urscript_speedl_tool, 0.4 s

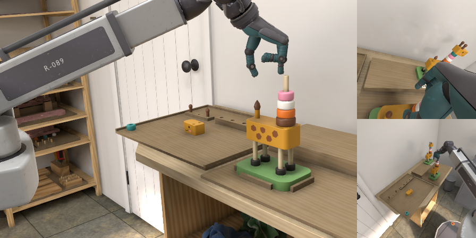R 201 175 984, -1 99 15, 100 -1 10, 26, tips 15 17 122, 15 79 123, 6 36 86, -9 31 78, -18 32 70. Base. Camera 447, -2 27 96, 100 6 0

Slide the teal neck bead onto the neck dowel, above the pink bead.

speedl(in_tool([0.240, -0.116, 0.091, 0.01, -0.07, -0.10]), a=5)
rq_move(185)
set_thumb([0.000, 0.000, 0.000])
set_index([0.000, 0.000, 0.000])
set_middle([0.000, 0.000, 0.000])
set_ring([0.000, 0.000, 0.000])
set_little([0.000, 0.000, 0.000])
set_base([0.000, 0.000, 0.000])
